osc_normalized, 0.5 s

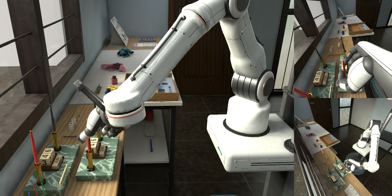R 638 164 161, 63 -20 -75, -29 -96 1, 11, tips 24 44 154, 25 90 157, 9 63 100, -14 58 89, -31 56 80. Base. Camera 458 903 592, -2 -92 -39, -100 2 -1

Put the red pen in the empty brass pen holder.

[-0.046, 0.011, 0.055, 0.000, 0.000, 0.000, 0.84, 0.000, 0.000, 0.000, 0.000, 0.000, 0.000, 0.000, 0.000, 0.008, 0.001, -0.002, 0.019, 0.007, -0.003, 0.023, 0.000, 0.000, 0.000]
